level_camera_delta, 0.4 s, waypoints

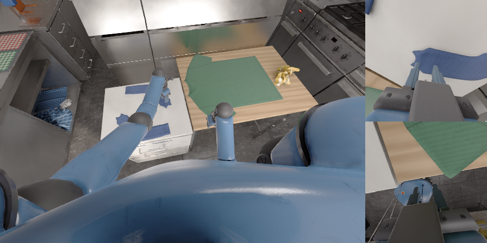R 180 704 318, -1 99 14, 98 -1 19, 34. L -126 736 535, 1 100 0, -66 1 75, 34. Base. Camera 1634, 0 90 43, 100 0 0

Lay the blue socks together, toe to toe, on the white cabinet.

R500500500 L498536502500499501500 B500500500
